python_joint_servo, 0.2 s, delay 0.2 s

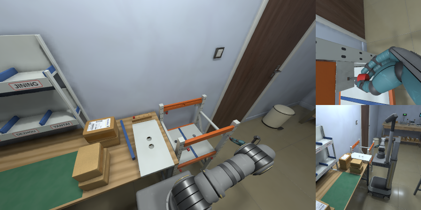R joints 87 68 -1 64 66 54 9, 266 -540 22, 93 27 -24, 0 -67 -74, 12, tips 12 25 104, 18 50 105, 4 49 106. Torso joints 527. Base. Camera 20 129 711, 74 -25 -63, -33 -94 0
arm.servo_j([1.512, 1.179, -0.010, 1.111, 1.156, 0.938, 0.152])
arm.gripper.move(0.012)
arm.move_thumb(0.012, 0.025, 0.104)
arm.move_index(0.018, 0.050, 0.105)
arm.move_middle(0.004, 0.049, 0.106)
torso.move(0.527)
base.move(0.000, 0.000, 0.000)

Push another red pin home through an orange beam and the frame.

arm.servo_j([1.490, 1.180, -0.006, 1.104, 1.155, 0.923, 0.170])
arm.gripper.move(0.000)
arm.move_thumb(0.013, 0.033, 0.102)
arm.move_index(0.018, 0.047, 0.104)
arm.move_middle(0.004, 0.046, 0.104)
